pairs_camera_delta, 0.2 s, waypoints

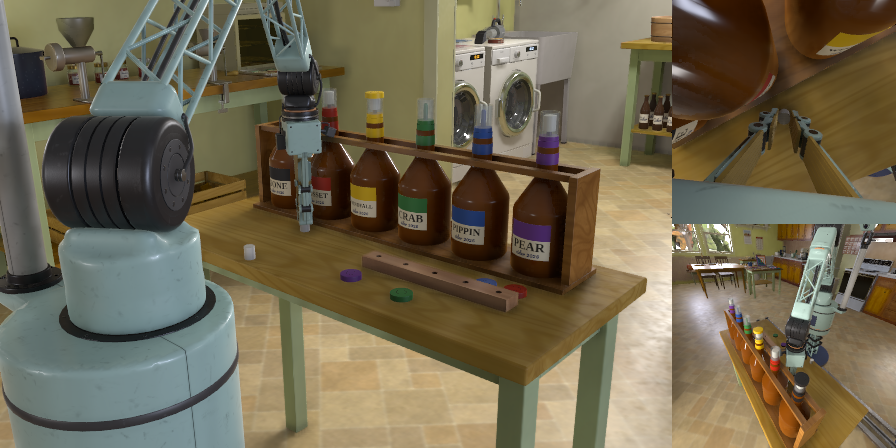R -79 -27 1799, 3 95 32, 19 31 -93, 24. Camera 586, -3 -95 -32

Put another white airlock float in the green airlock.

position x=+0 y=-9 z=-6 rotation rx=+0.1 ry=+0.0 rz=+0.0 grip=-1
